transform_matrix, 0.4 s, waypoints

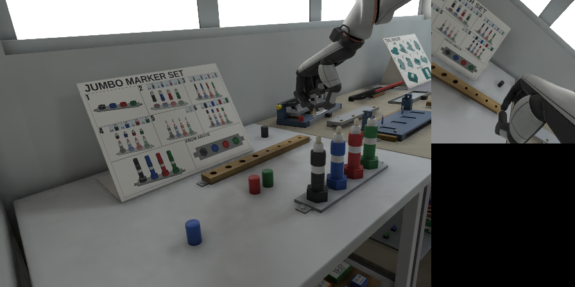R 687 -30 962, 1 0 -100, 99 17 1, 0, tips 24 53 154, 26 77 157, 9 64 89, -14 60 79, -31 60 72. Base. Camera 60 553 1167, 87 -37 -32, -42 -90 -10
matrix: -0.167 0.986 0.012 0.687 0.986 0.167 -0.002 -0.030 -0.004 0.011 -1.000 0.962; gripper: 0.000; thumb: 0.024 0.053 0.154; index: 0.026 0.077 0.157; middle: 0.009 0.064 0.089; ring: -0.014 0.060 0.079; little: -0.031 0.060 0.072
base: 0.000 0.000 0.000

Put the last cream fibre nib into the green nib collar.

matrix: -0.168 0.986 -0.002 0.542 0.986 0.168 -0.001 -0.032 -0.001 -0.002 -1.000 1.016; thumb: 0.025 0.060 0.151; index: 0.027 0.070 0.153; ring: -0.014 0.061 0.079; little: -0.030 0.059 0.072
